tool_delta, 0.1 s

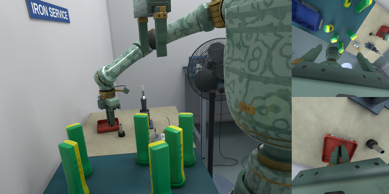R -182 374 821, -1 100 0, 63 0 -77, 9. L 12 41 484, 0 100 0, -29 0 96, 110. Base. Camera 400, -2 31 95, 100 7 0

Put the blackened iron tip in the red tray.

R501500501500500500514 L500500500 B500500500
